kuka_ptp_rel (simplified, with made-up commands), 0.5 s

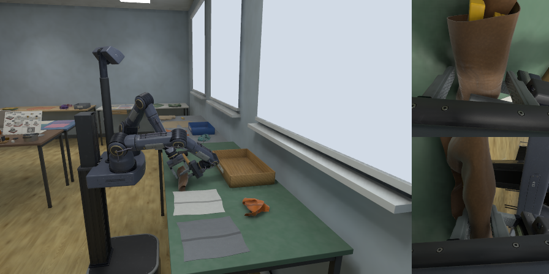R joints 8 80 19 56 -17 106 -64, 423 -117 39, -86 13 -50, -50 -1 86, 26. L joints -63 66 -34 115 -39 -16 -6, 423 -81 41, 42 -29 -86, 90 1 44, 79. Torso joints 594. Base. Camera 312 -1622 688, 17 95 -25, 99 -17 0

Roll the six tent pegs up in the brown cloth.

R: GRIP(22.6)
L: PTP_REL {A1 0.24, A2 0.04, A3 0.16, A4 -0.21, A5 -0.14, A6 0.18, A7 0.02}
L: GRIP(75.5)
